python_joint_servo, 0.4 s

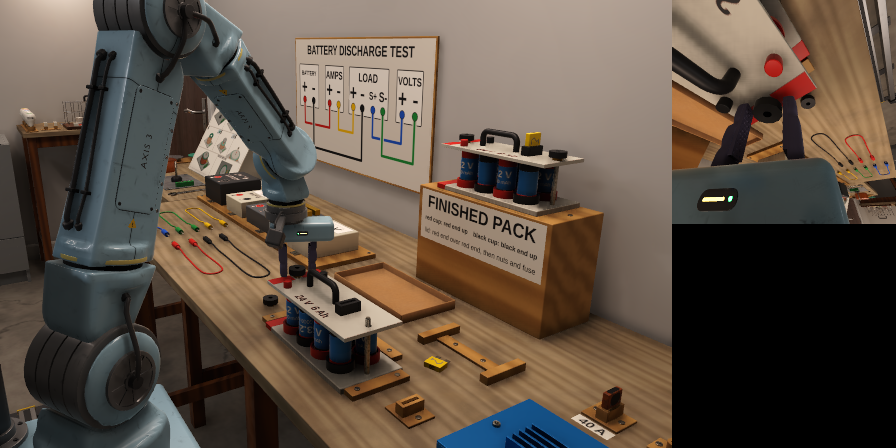R joints -28 13 0 123 -13 52 -51, 400 179 102, 0 0 -100, -90 43 0, 36. Torso joints 451. Camera -21 -648 467, 51 81 -29, 85 -53 0
arm.servo_j([-0.489, 0.228, -0.006, 2.138, -0.230, 0.899, -0.887])
arm.gripper.move(0.036)
torso.move(0.451)

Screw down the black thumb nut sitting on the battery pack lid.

arm.servo_j([-0.381, 0.215, 0.083, 2.159, -0.263, 0.892, -1.693])
